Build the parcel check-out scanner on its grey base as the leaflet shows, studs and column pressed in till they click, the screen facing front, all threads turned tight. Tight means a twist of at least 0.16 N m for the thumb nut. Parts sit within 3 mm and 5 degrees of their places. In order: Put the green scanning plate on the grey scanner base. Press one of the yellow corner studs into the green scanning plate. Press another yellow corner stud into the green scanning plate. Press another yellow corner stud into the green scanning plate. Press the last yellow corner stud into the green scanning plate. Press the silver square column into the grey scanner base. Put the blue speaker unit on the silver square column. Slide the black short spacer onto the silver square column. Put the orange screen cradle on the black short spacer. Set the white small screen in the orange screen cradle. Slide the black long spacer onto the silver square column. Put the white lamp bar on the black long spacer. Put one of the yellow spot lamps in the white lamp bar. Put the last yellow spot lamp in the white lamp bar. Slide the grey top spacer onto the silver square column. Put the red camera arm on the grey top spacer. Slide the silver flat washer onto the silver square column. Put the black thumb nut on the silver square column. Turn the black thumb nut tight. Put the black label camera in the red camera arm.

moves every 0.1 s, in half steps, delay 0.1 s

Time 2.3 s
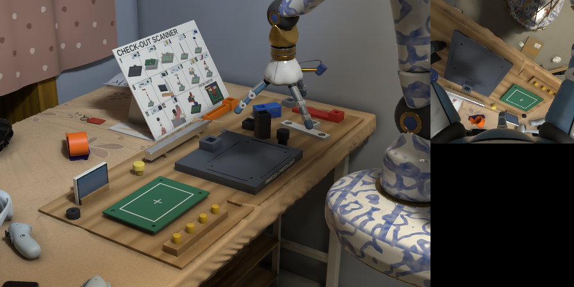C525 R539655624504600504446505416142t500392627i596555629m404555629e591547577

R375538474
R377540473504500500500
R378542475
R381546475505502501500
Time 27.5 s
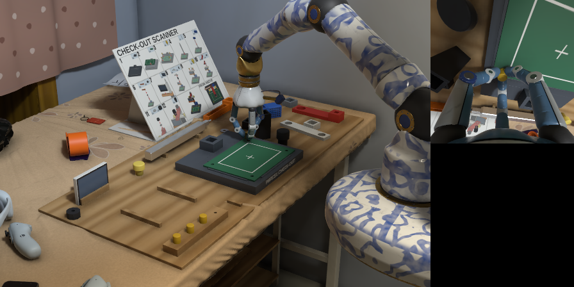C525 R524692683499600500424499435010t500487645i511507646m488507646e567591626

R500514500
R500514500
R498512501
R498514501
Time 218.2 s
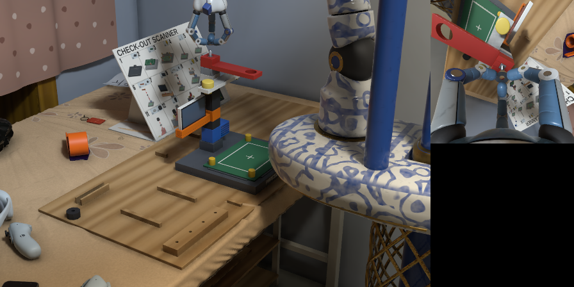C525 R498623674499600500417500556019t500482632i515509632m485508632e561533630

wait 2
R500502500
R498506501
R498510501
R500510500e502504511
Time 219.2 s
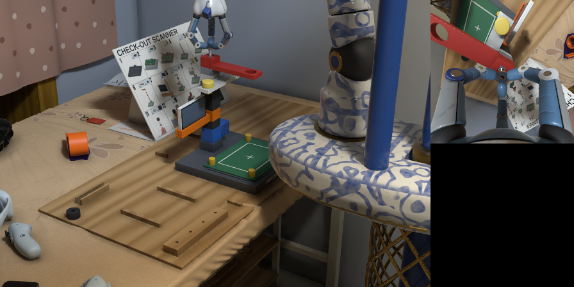C525 R498626674499600500417500556019t500482632i515509632m485508632e561533632

R500504500
R500502500
R500504500
hold
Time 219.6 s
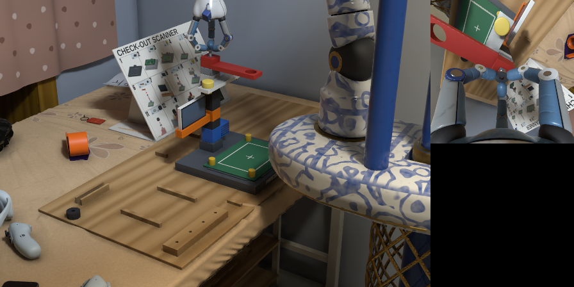C525 R497627674499600500417500556019t500481632i515509632m485508632e561534633

R500504500
R500508500
R500510500
R500510500
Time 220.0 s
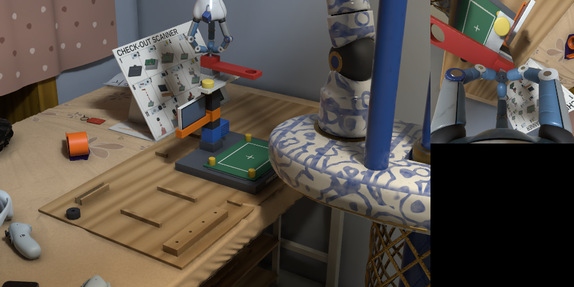C525 R498629674499600500417500556019t500481632i515509632m485508632e560534633

R500510500
R502510499
R502508499
hold
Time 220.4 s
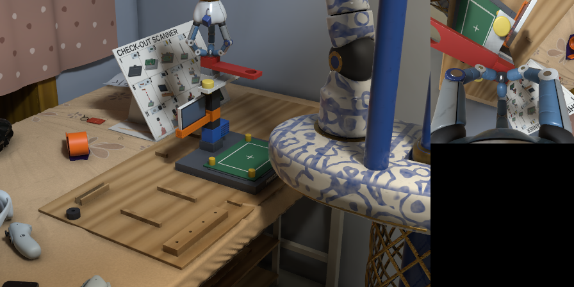C525 R498631674499600500417500556019t500481632i515509632m485508632e560534634

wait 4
Rt500501499i498499499m502499499
Rt500501500i499500500m501500500
Rt500499500i501501500m499501500
Rt500498500i502501500m498501500
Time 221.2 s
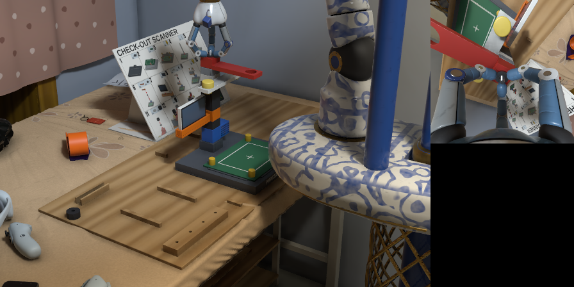C525 R498631674499600500417499556019t500481632i515509632m485508632e560534634

Rt500497500i503502500m497501500
Rt500496500i503502500m497502500
Rt500495500i505503500m495503500
hold
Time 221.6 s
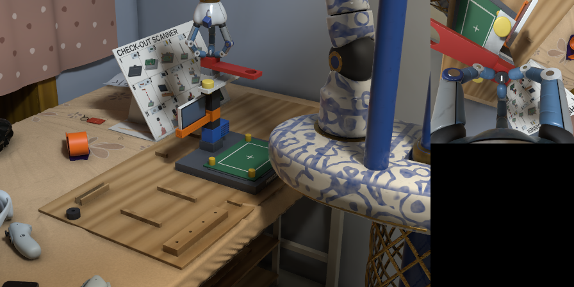C525 R498631674499600500417500556026t500478632i518510632m482510632e560534634

Rt500498500m497502501
Ri501501501
Rm499501501
hold
hold
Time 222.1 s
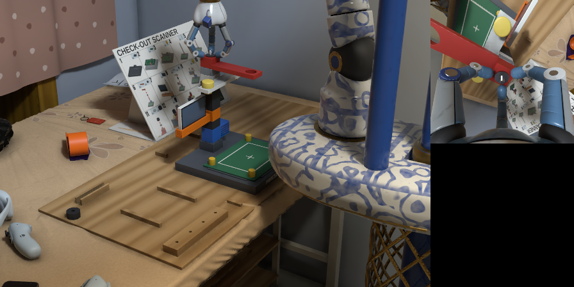C525 R498631674499600500417499556033t500475632i521512632m479512632e560534634

R500496500m499501500
R500488500i501500500
R497474499
R494464494500498500500t500498500i503501500m498502500
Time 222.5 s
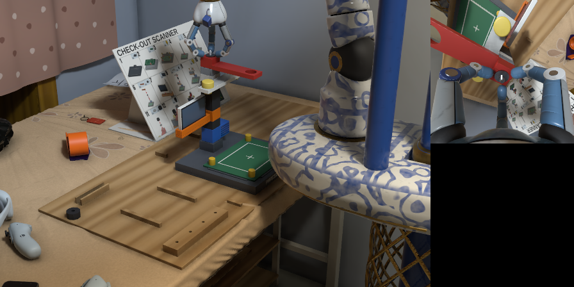C525 R498630674499600500417499556034t500475632i521513633m478512632e560534633

R480466477500490500500t500496500i503502500m497502500
R462476460500484500500
R440500438500474500500
R425524421499466503500
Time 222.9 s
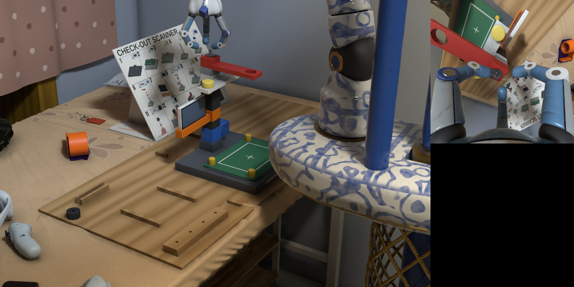C525 R493624669499600500414499551040t500471632i524514633m476514632e560533631

R418544412499460503500
R417552410499456503500
R417556410499452503500
R418558412500450504500
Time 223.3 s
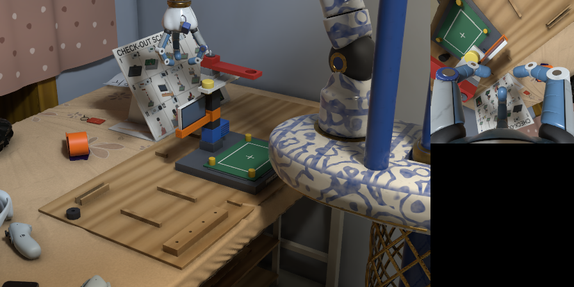C525 R477631652498600499403499525042t500471632i525514633m475515632e550537633

R419562413500448504500
R419562413501448506500
R419564413501448506500
R419566413501446506500e421562496
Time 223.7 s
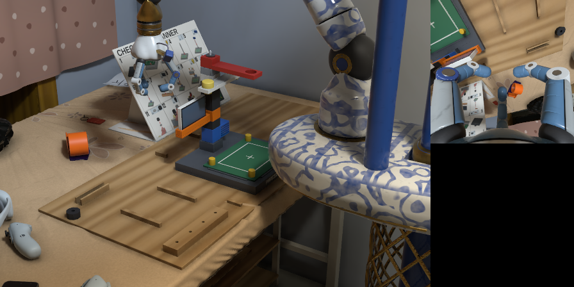C525 R459644634497600499401497488042t500471632i525514633m475515632e534546635

R421568417503448505500e420570491
R421570417503448505500e421576480
R422572416501450506500
R423574418501452506500
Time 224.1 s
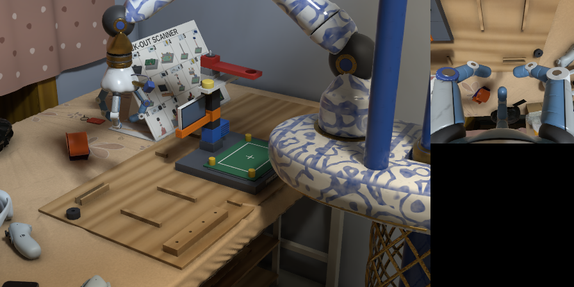C525 R442658617495600498412495452042t500471632i525514633m475515632e517561633

R425580421503454505500
R427584424503458505500
R434590432501464506500
R445592442501472506500
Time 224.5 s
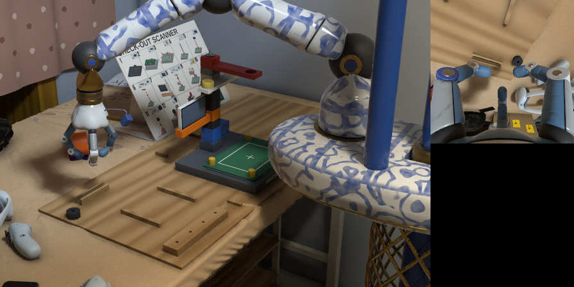C525 R426674600494600498433494426042t500471632i525514633m475515632e502581623

R459586459502482503500
R473570474502490503500
R487544489
R495522499
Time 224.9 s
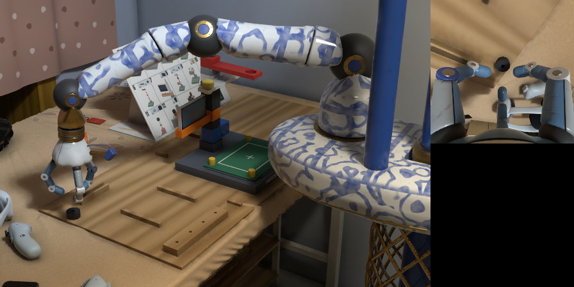C525 R417692591493600497444494417042t500471632i525514633m475515632e495602613

R498508504
hold
hold
hold
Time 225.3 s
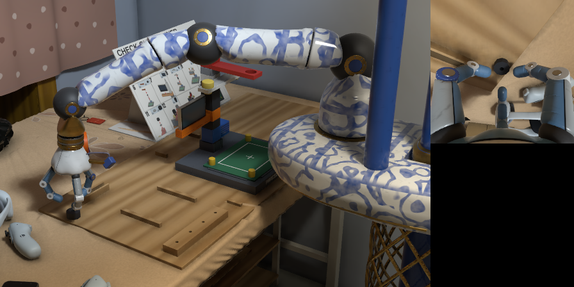C525 R416695591492600497445493417042t500471632i525514633m475515632e495604612

hold
R500504500
R500510500
R500520500
R500528500
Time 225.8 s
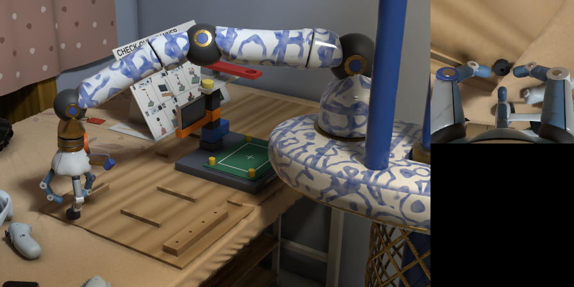C525 R416696591492600497445493417042t500471632i525514633m475515632e495605612

R500532500
R502532499t500504500i498498500m502499500
R502522499t500510500i493496500m507496500
R500512500t500502500i499499500m501499500
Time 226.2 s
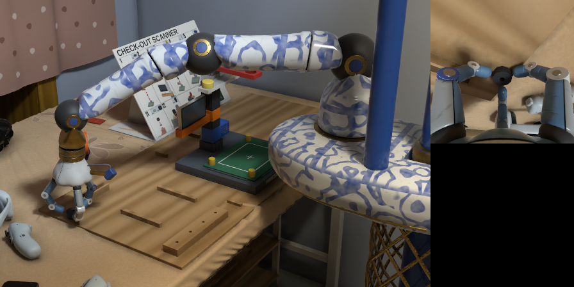C525 R416703591492600497445493417039t500473632i524514633m476514632e495610611

Rt500503499i496498498m504497498
Rt500501500i496498500m503498500
hold
Rt500498500i500500501m500500501
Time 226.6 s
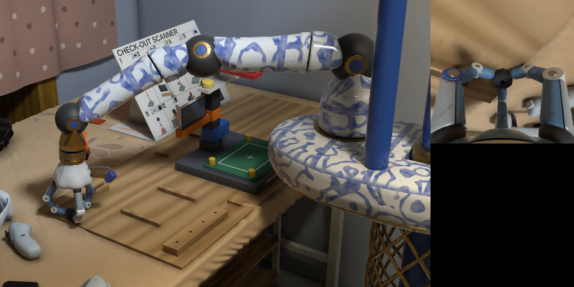C525 R416704591492600497445493417030t500477632i520511633m480511632e495611610

Rt500501498i496498497m504498497
Rt500505497i492496494m508496494
Rt500508496i489494493m511494493
Ri490495494m510495495
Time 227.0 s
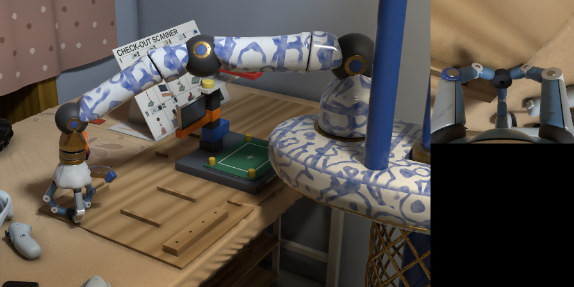C525 R416704591492600497445493417028t500478631i519510632m481511631e495611610

Rt500506497m509495496
hold
hold
R500494500i491495495
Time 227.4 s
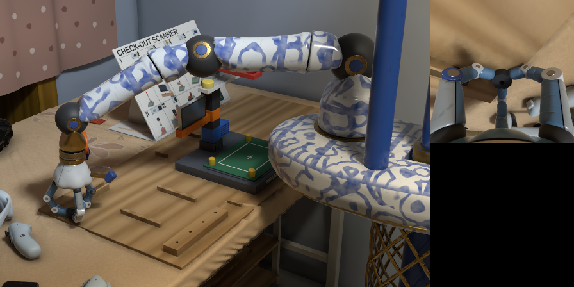C525 R416704591492600497445493417027t500478632i519510632m481510631e495611610

R501486502
R507468508500496500500
R516448519500492500500
R531426537500488500500
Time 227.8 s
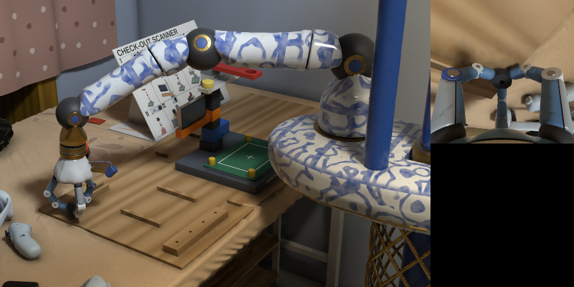C525 R417699591491600497446493416027t500478632i519510632m481510631e495607612

R546414554501482497500e528400574
R557410569501478497500
R565416578501474497500
R570420584500472496500
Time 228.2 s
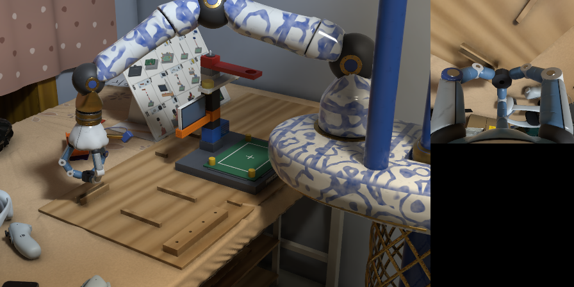C525 R427682603491600497458494409027t500478632i519510632m481510631e501587626

R573422585500470496500
R572424583500470496500
R575424583501468497500
R575424583500468496500
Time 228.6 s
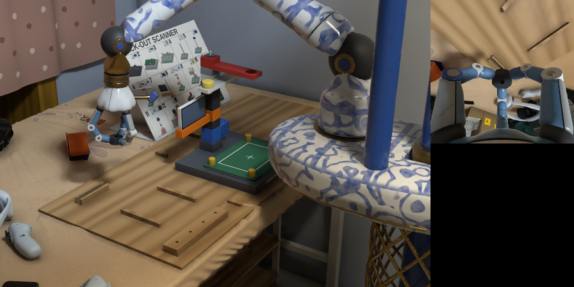C525 R442666620492600496478495402027t500478632i519510632m481510631e515569640

R575426583500466496500e584450555
R575424583500466496500e588456550
R574426582501468497500
R574424582501468497500
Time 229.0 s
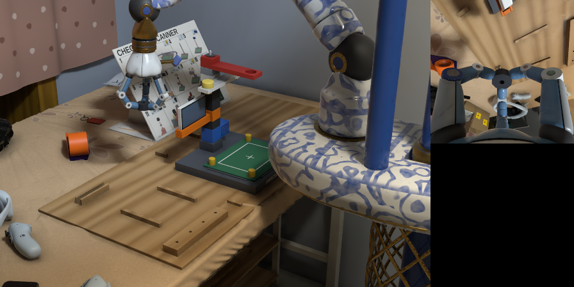C525 R458650636494600495502496400027t500478632i519510632m481510631e533557651

R576424581498468497500
R577424580498470497500
R577422580499470498500t500507496m508496496
R578424577499472498500e581478510
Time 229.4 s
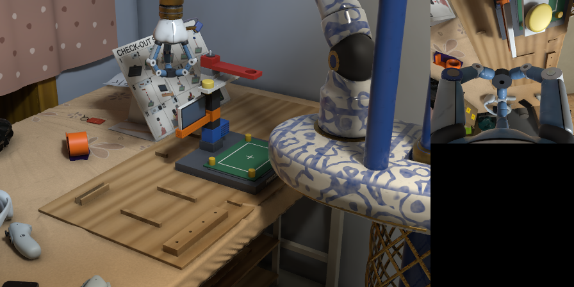C525 R474635653495600495524496403027t500478632i519510632m481510631e553548655

R578426577498474497500
R577440575499478498500
R574460566499482498500
R556488548
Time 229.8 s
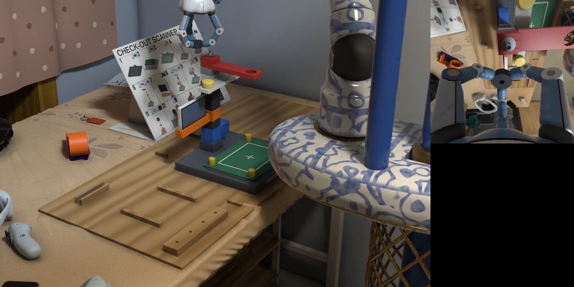C525 R491621668496600494541496409027t500478632i519510632m481510631e569543655

R535510532499494498500
R516516516
R508512505
hold
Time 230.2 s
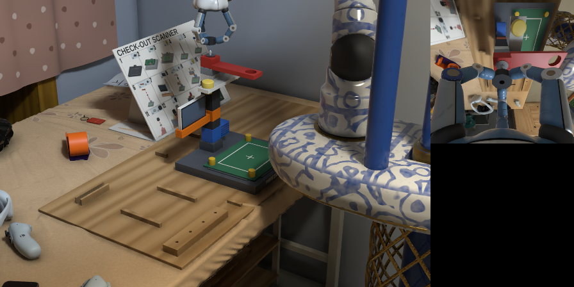C525 R498622673497600493544495411027t500478632i519510632m481510631e576543655

hold
hold
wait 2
R498502501502500499500
R498506501503500498500
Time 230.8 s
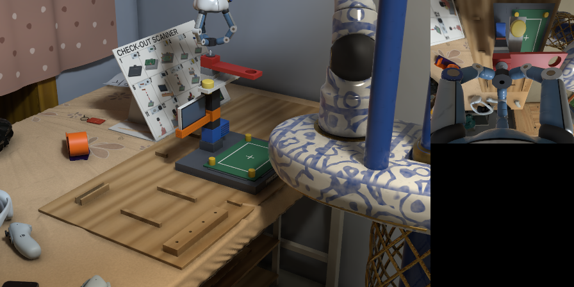C525 R498623673498600494544495410027t500478632i519510632m481510631e576543656

R500508500
R500508500
R501508502
R500510500
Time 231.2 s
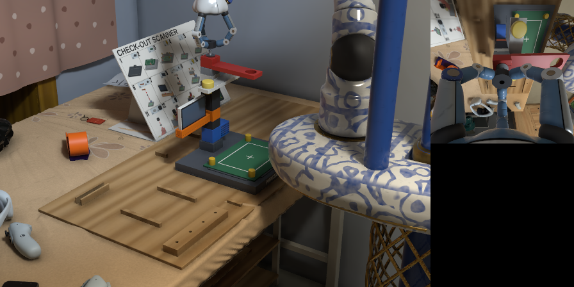C525 R498625674498600495544496410027t500478632i519510632m481510631e575543656

R500508500
R500506500
R500506500
R500506500
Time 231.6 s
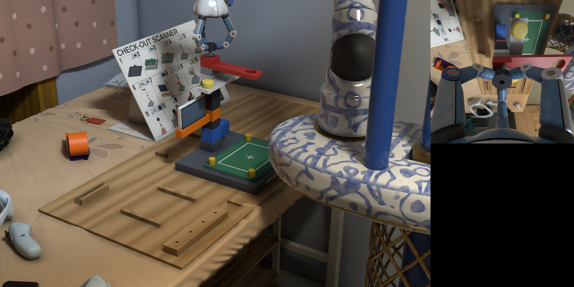C525 R498626674498600495544496410027t500478632i519510632m481510631e575544656

R500506500
R500506500
R500508500t500507495i491496495m508496497
R500508500
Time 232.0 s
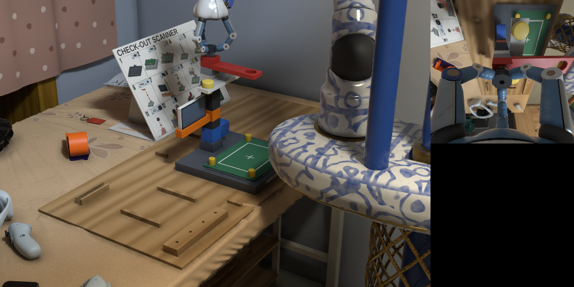C525 R498628674498600495544496410027t500478632i519510632m481510631e575544657

R500506500
R500500500
hold
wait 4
R499500498506524499500
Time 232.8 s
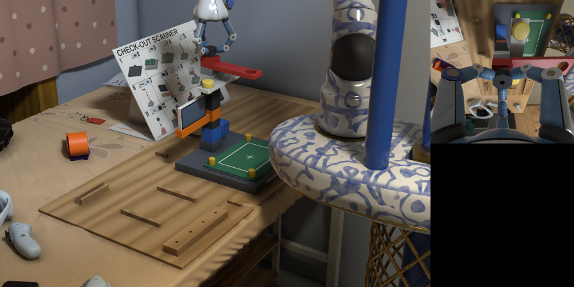C525 R498628674498600495544496410027t500478631i519511632m481511632e575544657

R501500497511552496500
R501500497509580495500
R499500498503602498500
R500500500503612501500
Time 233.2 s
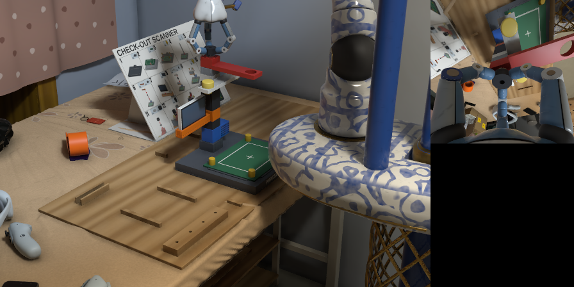C525 R498629674500600500503500400027t500478631i519510632m482511631e572541651

R500500500502614499500
R502500499500614500500i490497495m507496497
R500500500500616500500
R499500498500614500500e488492479
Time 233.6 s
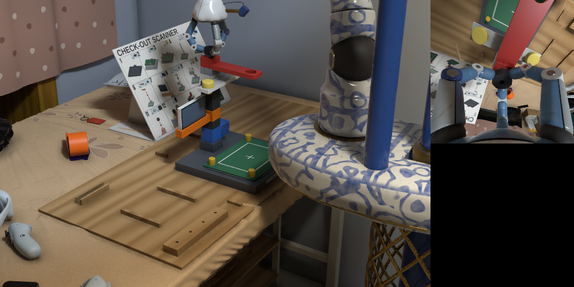C525 R498629674500600500428500431027t500478631i519510632m482511631e568537644

R499500498500616500500
R500500500500616500500
R499500498500616500500
R499500498500614500500
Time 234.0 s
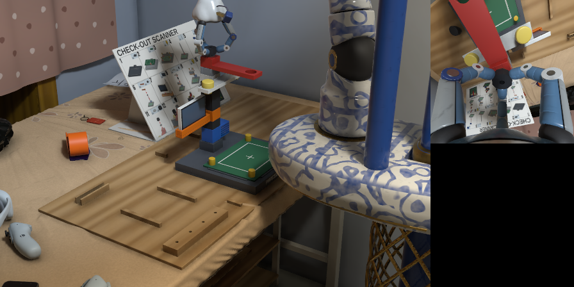C525 R498629673500600500400500508027t500478631i519510632m481511631e565535639

R500500500500614500500
R500500500500616500500
R499500498500616500500e492498491
R500500500500616500500
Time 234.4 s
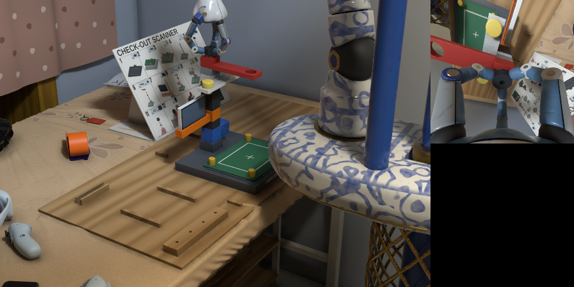C525 R498629673500600500439500579027t500478631i519511632m481511631e562534635

R500500500500614500500
R499500498500614500500
R500500500500616500500
R500500500501616502500
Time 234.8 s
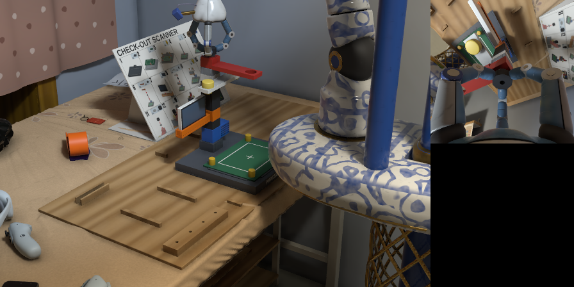C525 R498629673500600500518500598027t500478631i519511632m481511631e560534633

R500500500501614502500
R502500499500614500500
R500500500500616500500e497500495
R500500500501616502500
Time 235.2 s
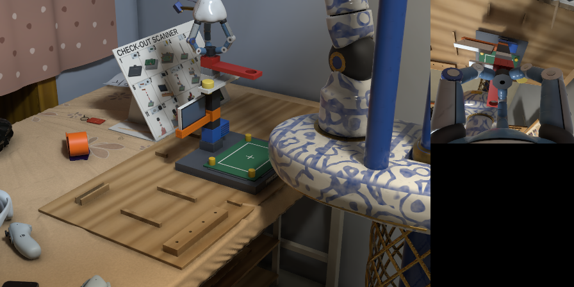C525 R498629674500600500585500552027t500478631i519511632m481511631e558533631

R502500499501616502500
R501500497500614500500
R502500499500608500500
R502502499500582500500e483498480
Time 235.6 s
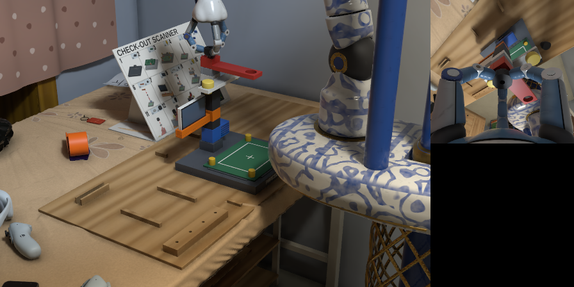C525 R498629674500600500596500472027t500478631i519510632m482511631e557533629

R501502497500554500500e468500461
R499500498500538500500e457504447
R499498498503524501500e465504456
R499498498503510501500
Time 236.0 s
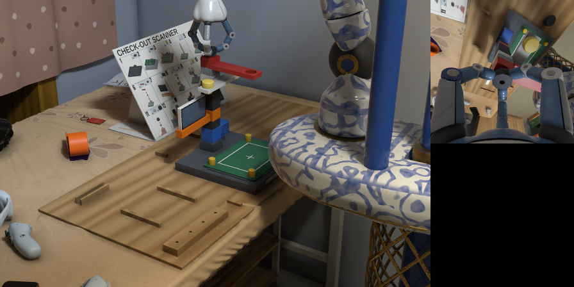C525 R498629674500600499578500437027t500478631i519510632m482511631e551534623

Ri489498494m506495497
hold
Ri490497495
Rt500503498i496499498m503498499
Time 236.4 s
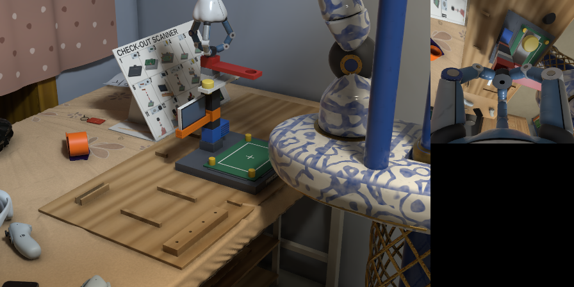C525 R498629674500600500576500435027t500478631i519511632m481511631e549534620

R500500500500498500500t500499500i501500500m501500500
R500500500500494500500m499501500
R500500500500488500500t500498500i501501500m499501500
R500500500500456500500t500498500i502501500m498501500
R499500498500416500500t500498500m498501500
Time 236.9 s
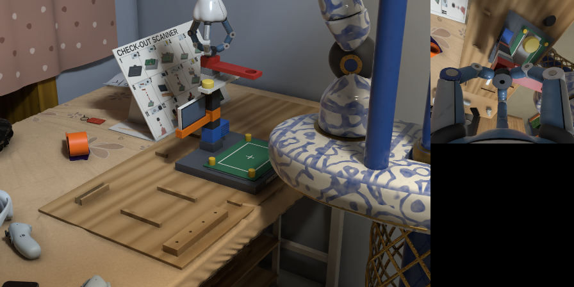C525 R498629674500600500581500441031t500476631i521511632m480512631e549534620

R500500500502390499500m499501500
R500500500502384499500i501501500m499501500
R500500500500384500500
R500500500499382498500
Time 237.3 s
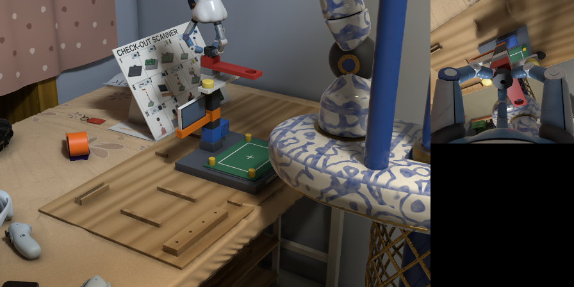C525 R497629673500600500599500515035t500474631i523512632m479513631e550533621

R502498499499382498500t500499501m499500501
R502498499500382500500
R500500500500384500500
R500500500500384500500
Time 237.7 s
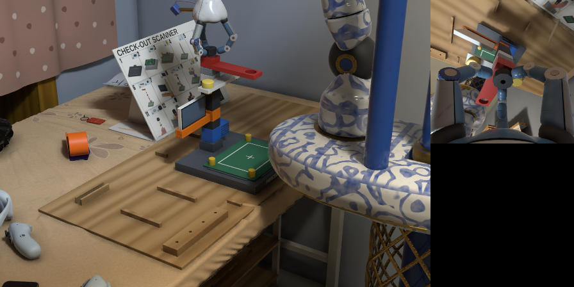C525 R498629673500600500553500585036t500474632i523513632m478513632e552533623

R500500500499382498500
R502500499499384498500
R500500500499384498500
R501498502500382500500
